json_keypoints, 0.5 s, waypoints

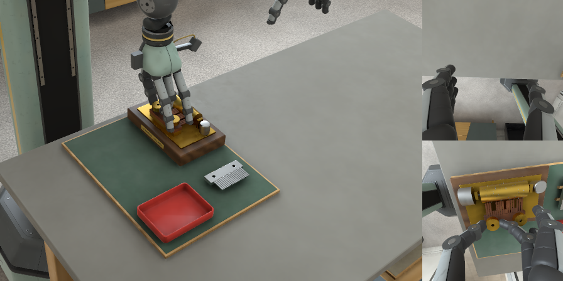R 406 19 81, 6 0 -100, 100 1 6, 19, tips 0 -19 144, 23 78 145, 0 18 147, -23 78 145. L 375 416 178, 0 0 -100, 0 -100 0, 126, tips 0 76 145, 23 -74 147, 0 -74 147, -23 -74 147. Base. Camera 1219 -528 830, -57 50 -65, 59 80 8
{"right": {"points": [398.8, 19.3, 201.2, 386.7, 18.9, 80.3, 425.2, 19.2, 82.6], "thumb": [0.0, -18.7, 144.5], "index": [23.0, 77.7, 145.3], "middle": [0.0, 17.6, 146.8], "ring": [-23.0, 77.7, 145.3]}, "left": {"points": [375.4, 416.4, 297.9, 375.1, 343.2, 178.0, 375.1, 489.3, 177.8], "thumb": [0.0, 75.7, 144.9], "index": [23.0, -74.1, 146.5], "middle": [0.0, -74.1, 146.5], "ring": [-23.0, -74.1, 146.5]}, "base": [0.0, 0.0, 0.000]}

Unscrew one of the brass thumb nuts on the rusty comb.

{"right": {"points": [400.7, 20.5, 202.0, 385.8, 21.5, 81.2, 426.3, 17.3, 83.0], "thumb": [0.0, -19.8, 144.5], "index": [23.0, 77.6, 145.4], "middle": [0.0, 18.7, 146.9], "ring": [-23.0, 77.6, 145.4]}, "left": {"points": [375.2, 416.7, 297.8, 375.0, 343.3, 178.0, 374.9, 489.4, 177.6]}}
